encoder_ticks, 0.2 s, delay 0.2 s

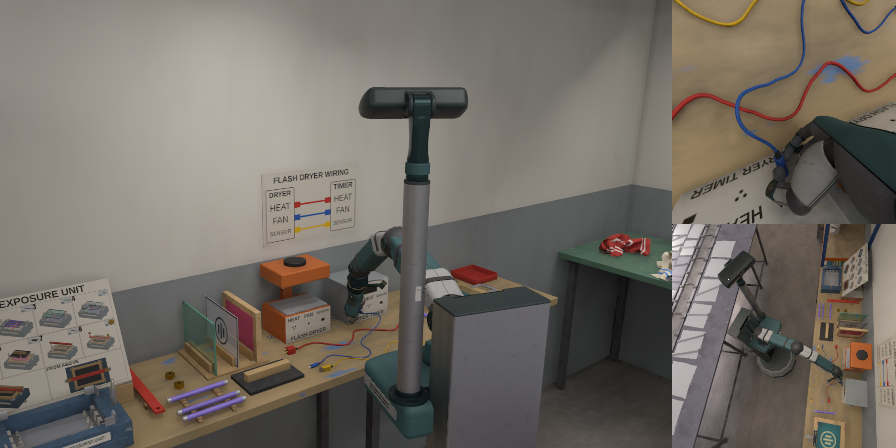R joints 2 67 58 31 -134, 802 -60 49, 69 -46 -56, -24 58 -77, 6, tips 19 31 107, 19 60 108, 6 46 62. Torso joints 704. Base. Camera -1131 736 936, 91 -33 -26, -34 -94 1
2070,2812,2711,2397,525,6,19,31,107,19,60,108,6,46,62,704,0,0,2048

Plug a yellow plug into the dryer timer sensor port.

2065,2722,2833,2368,548,12,18,28,106,18,66,108,6,44,73,704,0,0,2048
